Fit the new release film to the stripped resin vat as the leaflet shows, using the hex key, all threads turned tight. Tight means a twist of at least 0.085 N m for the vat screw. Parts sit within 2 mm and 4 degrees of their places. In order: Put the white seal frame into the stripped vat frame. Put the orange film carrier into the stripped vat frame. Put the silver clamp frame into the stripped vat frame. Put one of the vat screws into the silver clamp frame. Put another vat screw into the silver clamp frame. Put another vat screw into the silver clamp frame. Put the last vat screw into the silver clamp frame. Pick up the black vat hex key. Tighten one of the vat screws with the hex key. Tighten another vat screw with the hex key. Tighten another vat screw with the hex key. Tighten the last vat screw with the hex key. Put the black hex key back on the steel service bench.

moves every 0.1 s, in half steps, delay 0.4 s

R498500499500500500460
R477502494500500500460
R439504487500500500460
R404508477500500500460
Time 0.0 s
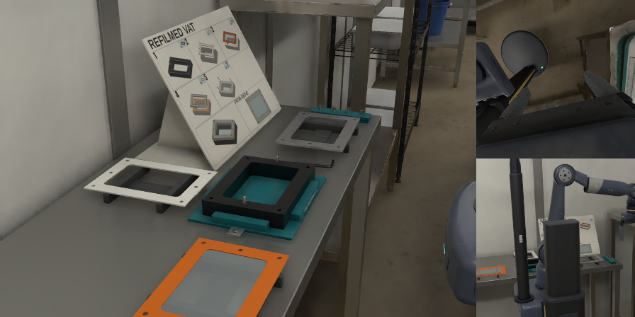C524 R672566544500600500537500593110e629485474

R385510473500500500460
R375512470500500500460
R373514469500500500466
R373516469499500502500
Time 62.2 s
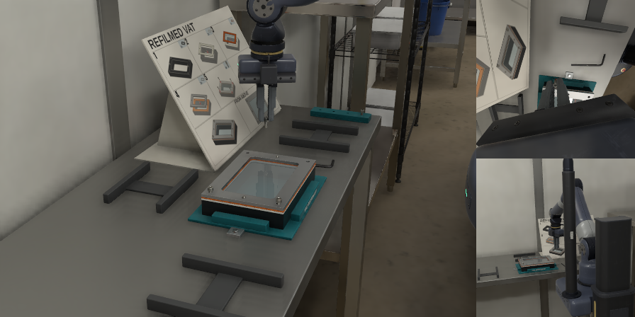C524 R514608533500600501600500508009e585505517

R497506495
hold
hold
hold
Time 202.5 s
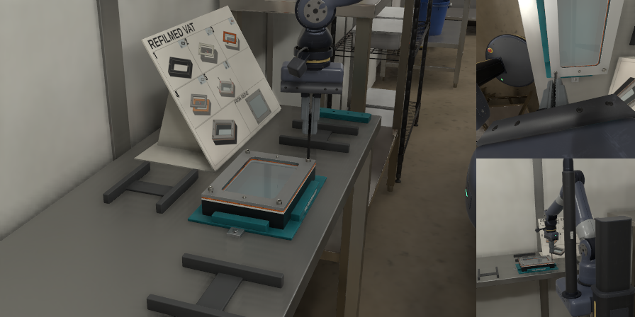C524 R538605514500600500410500543005e603492508

R504502501500606500500
R502502501500606500500
R502502501498606499500
R502502501498604499500
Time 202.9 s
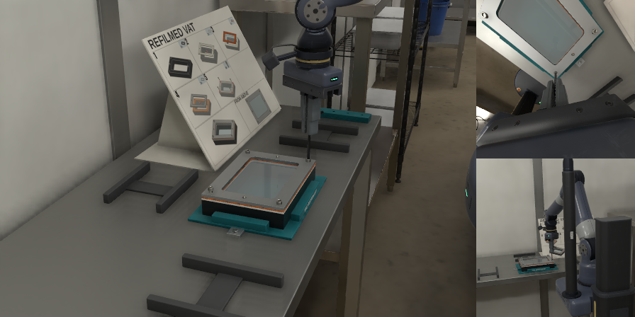C524 R538605514500600500459500591005e603492508

R502502501500606500500
R503502499500606500500
R502502501498606499500
R502502501498606499500
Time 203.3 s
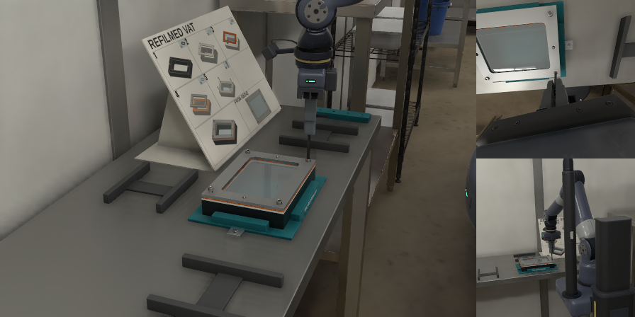C524 R538605514500600500536500593005e603492508

R502502501498606499500
R503502499500606500500
R503502499500606500500
R502502501500598500500
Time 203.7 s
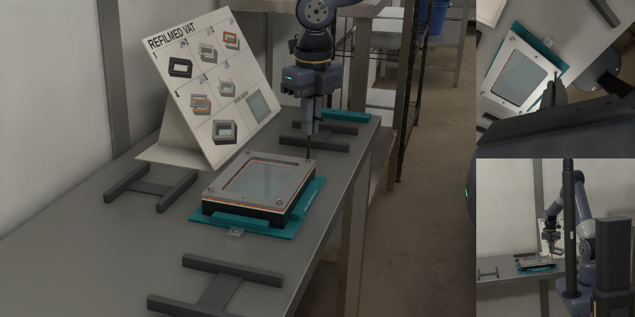C524 R538605514500600500592500540005e603492508

R502502501498562499500
hold
R502502501500506500500
hold
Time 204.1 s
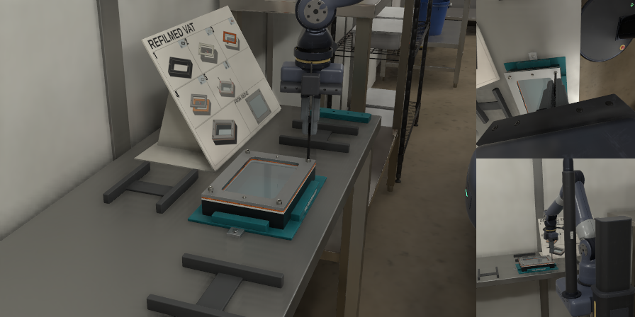C524 R538605514500600501590500456005e603492508

hold
R502502501498516499500
R502502501498526499500
R504502501500520500500
